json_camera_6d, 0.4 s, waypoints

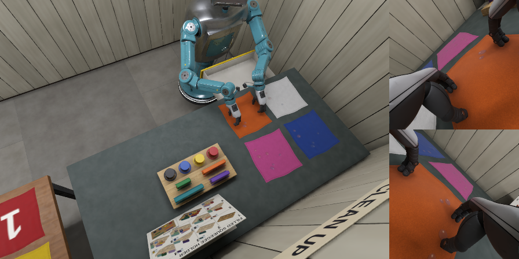R 246 -70 1371, -4 42 90, 48 80 -35, 54, tips 15 12 124, 21 81 125, 4 81 125. L 408 -148 1417, -5 44 90, -48 -80 36, 53, tips 15 -13 124, 21 -80 125, 4 -81 125. Base. Camera 2016, 6 -42 -91
{"right": {"position": [0.246, -0.070, 1.371], "rotation": [0.877, -0.420, 0.235, 0.479, 0.803, -0.355], "gripper": 0.054, "thumb": [0.015, 0.012, 0.124], "index": [0.021, 0.081, 0.125], "middle": [0.004, 0.081, 0.125]}, "left": {"position": [0.408, -0.148, 1.417], "rotation": [-0.878, 0.408, -0.251, -0.476, -0.802, 0.361], "gripper": 0.053, "thumb": [0.015, -0.013, 0.124], "index": [0.021, -0.080, 0.125], "middle": [0.004, -0.081, 0.125]}, "base": [0.000, 0.000, 0.000]}

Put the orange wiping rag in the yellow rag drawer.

{"right": {"position": [0.246, -0.067, 1.375], "rotation": [0.877, -0.419, 0.236, 0.479, 0.803, -0.354], "gripper": 0.036, "thumb": [0.016, 0.027, 0.123], "index": [0.021, 0.072, 0.124], "middle": [0.004, 0.076, 0.124]}, "left": {"position": [0.408, -0.147, 1.420], "rotation": [-0.877, 0.411, -0.250, -0.478, -0.801, 0.361], "gripper": 0.037, "thumb": [0.016, -0.026, 0.123], "index": [0.021, -0.072, 0.124], "middle": [0.004, -0.077, 0.125]}, "base": [0.000, 0.000, 0.000]}
